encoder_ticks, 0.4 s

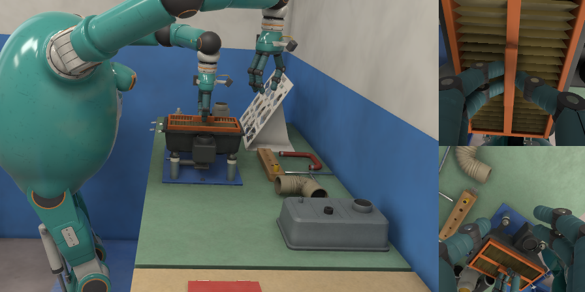R joints 122 73 -105 82 -62 90 2, 497 -329 335, 0 0 -100, -90 -43 0, 45, tips 0 -32 146, 12 31 147, -12 30 147. L joints 99 20 -73 84 -89 93 -20, 408 -78 182, 0 4 -100, -25 -97 -4, 5, tips 0 9 144, 12 -13 146, -12 -13 146. Torso joints 486. Base. Camera -46 -1446 572, 33 89 -32, 94 -33 7
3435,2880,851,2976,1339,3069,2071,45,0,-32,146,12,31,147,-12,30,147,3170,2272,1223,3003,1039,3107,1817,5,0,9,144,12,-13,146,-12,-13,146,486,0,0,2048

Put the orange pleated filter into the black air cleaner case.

3435,2880,851,2977,1339,3069,2071,45,0,-32,146,12,31,146,-12,30,146,3164,2270,1218,3005,1033,3101,1817,0,0,-21,125,12,14,131,-12,15,131,486,0,0,2048
